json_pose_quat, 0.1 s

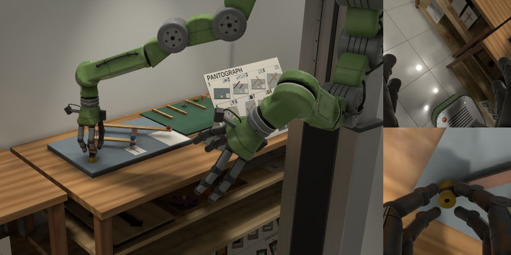R 461 -517 73, 0 0 -100, -75 -66 0, 18, tips 19 -17 147, 18 17 146, -18 17 147, -18 -17 147. L 523 192 311, 41 -55 -73, -52 -80 31, 126, tips 18 74 147, 18 -74 147, -18 -74 147, -18 74 147. Base. Camera 1132 989 809, -54 -75 -38, -82 57 2
{"right": {"position": [0.461, -0.517, 0.073], "rotation": [0.000, -0.910, 0.414, -0.001], "gripper": 0.018, "thumb": [0.019, -0.017, 0.147], "index": [0.018, 0.017, 0.146], "middle": [-0.018, 0.017, 0.147], "ring": [-0.018, -0.017, 0.147]}, "left": {"position": [0.523, 0.192, 0.311], "rotation": [0.237, 0.906, -0.212, 0.281], "gripper": 0.126, "thumb": [0.018, 0.074, 0.147], "index": [0.018, -0.074, 0.147], "middle": [-0.018, -0.074, 0.147], "ring": [-0.018, 0.074, 0.147]}, "base": [0.000, 0.000, 0.000]}

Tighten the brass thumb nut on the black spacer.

{"right": {"position": [0.462, -0.517, 0.073], "rotation": [0.001, -0.978, 0.207, 0.000]}}
